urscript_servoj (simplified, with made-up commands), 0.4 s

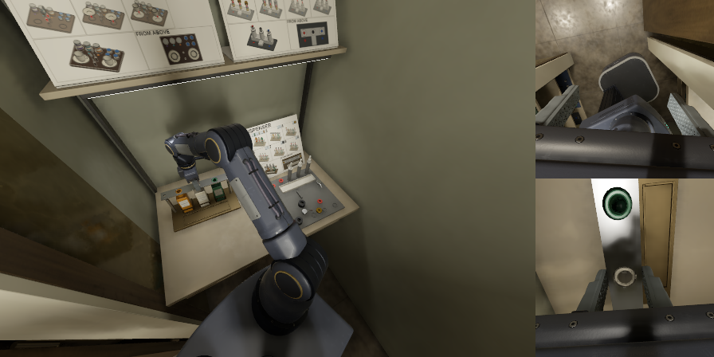R joints -6 56 -8 60 -14 66 119, 620 -200 155, 0 0 -100, -93 36 0, 41. L joints 6 -33 -12 112 -26 94 35, 169 386 390, 0 0 -100, 82 -57 0, 110. Torso joints 587. Base. Head -45 48. Camera 27 -55 779, 47 -47 -75, -71 -70 0
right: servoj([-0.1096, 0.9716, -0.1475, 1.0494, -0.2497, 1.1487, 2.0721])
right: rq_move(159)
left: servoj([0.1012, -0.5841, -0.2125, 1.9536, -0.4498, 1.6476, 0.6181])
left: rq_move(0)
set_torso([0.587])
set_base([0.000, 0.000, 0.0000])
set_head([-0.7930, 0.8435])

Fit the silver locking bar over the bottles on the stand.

right: servoj([-0.1038, 0.9868, -0.1492, 1.0556, -0.2492, 1.1255, 2.0720])
right: rq_move(182)
set_base([0.000, 0.000, -0.0001])
